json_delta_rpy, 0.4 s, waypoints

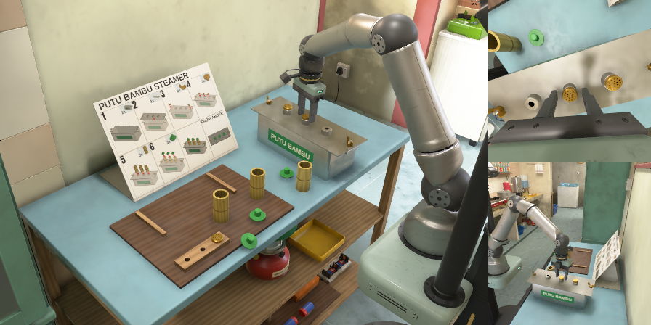R 551 -112 145, 0 -2 -100, 96 -28 0, 48. Camera -256 1012 896, 57 -59 -57, -71 -70 2

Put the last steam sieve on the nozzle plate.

{"arm": {"position": {"x": -12.8, "y": 51.6, "z": 37.8}, "rotation": {"roll": 0.3, "pitch": -0.1, "yaw": 7.9}}}
